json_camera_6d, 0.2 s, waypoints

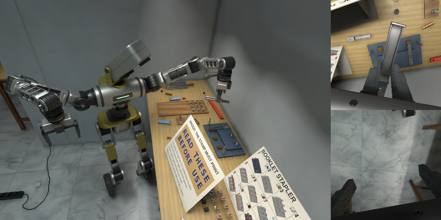R -452 130 908, -3 78 63, 88 -27 38, 110. L 288 -62 1103, -4 78 62, 26 -59 76, 19. Base. Camera 1009, 4 -78 -63
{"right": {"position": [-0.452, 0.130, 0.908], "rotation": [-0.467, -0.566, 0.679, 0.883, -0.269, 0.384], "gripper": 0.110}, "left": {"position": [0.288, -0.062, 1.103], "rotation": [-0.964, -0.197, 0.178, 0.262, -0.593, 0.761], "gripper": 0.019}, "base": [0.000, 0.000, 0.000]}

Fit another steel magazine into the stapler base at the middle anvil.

{"right": {"position": [-0.452, 0.130, 0.908], "rotation": [-0.467, -0.566, 0.679, 0.883, -0.269, 0.384], "gripper": 0.110}, "left": {"position": [0.324, -0.068, 1.118], "rotation": [-0.976, -0.166, 0.140, 0.213, -0.605, 0.767], "gripper": 0.013}, "base": [0.000, 0.000, 0.000]}
